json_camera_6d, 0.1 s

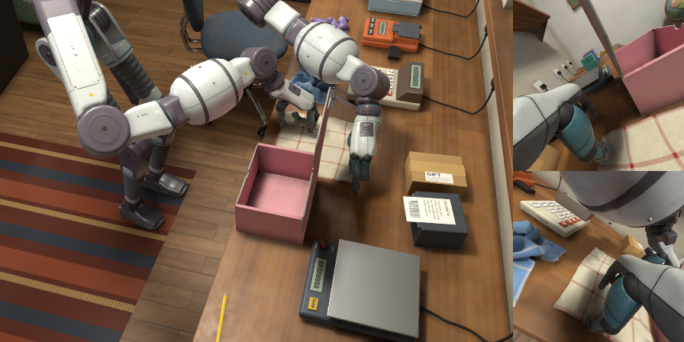R 122 -138 1420, 0 66 75, 97 18 -16, 39, tips 22 18 153, 21 100 155, 8 54 93. L 265 17 1270, -2 80 60, 6 -60 80, 38, tips 21 -18 154, 22 -98 155, 9 -55 93. Base. Camera 1743, 0 -66 -75
{"right": {"position": [0.122, -0.138, 1.420], "rotation": [0.244, -0.725, 0.644, 0.970, 0.181, -0.163], "gripper": 0.039, "thumb": [0.022, 0.018, 0.153], "index": [0.021, 0.100, 0.155], "middle": [0.008, 0.054, 0.093]}, "left": {"position": [0.265, 0.017, 1.270], "rotation": [-0.998, -0.055, 0.038, 0.063, -0.596, 0.800], "gripper": 0.038, "thumb": [0.021, -0.018, 0.154], "index": [0.022, -0.098, 0.155], "middle": [0.009, -0.055, 0.093]}, "base": [0.000, 0.000, 0.000]}

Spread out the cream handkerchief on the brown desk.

{"right": {"position": [0.121, -0.136, 1.422], "rotation": [0.244, -0.724, 0.645, 0.970, 0.179, -0.166], "gripper": 0.041, "thumb": [0.022, 0.015, 0.154], "index": [0.021, 0.100, 0.155], "middle": [0.008, 0.054, 0.094]}, "left": {"position": [0.268, 0.022, 1.266], "rotation": [-0.998, -0.051, 0.036, 0.059, -0.596, 0.801], "gripper": 0.038, "thumb": [0.022, -0.018, 0.154], "index": [0.022, -0.098, 0.155], "middle": [0.009, -0.055, 0.093]}, "base": [0.000, 0.000, 0.000]}
